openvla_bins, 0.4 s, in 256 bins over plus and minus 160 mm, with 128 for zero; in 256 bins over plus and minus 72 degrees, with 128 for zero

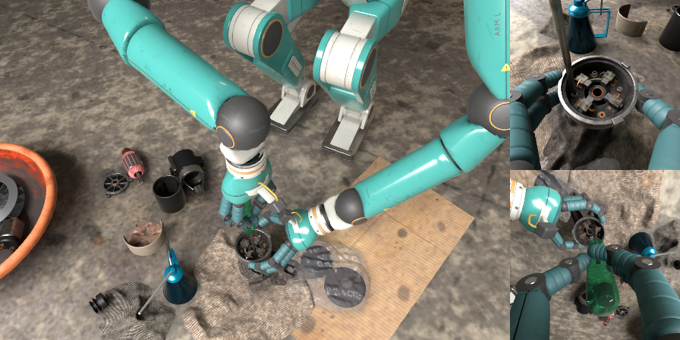R -9 80 698, 3 61 80, -74 55 -39, 6, tips 0 -13 143, 12 0 142, -12 20 147. L 0 170 851, -83 42 36, -12 -77 63, 72, tips 0 48 146, 12 -42 146, -12 -41 146. Camera 846, -4 -63 -78

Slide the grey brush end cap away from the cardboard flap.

130 128 128 128 122 124 0 128 130 128 128 123 125 128 129 130 128 128 128 128 128 128 116 128 128 128 128 128 128 128 128 128
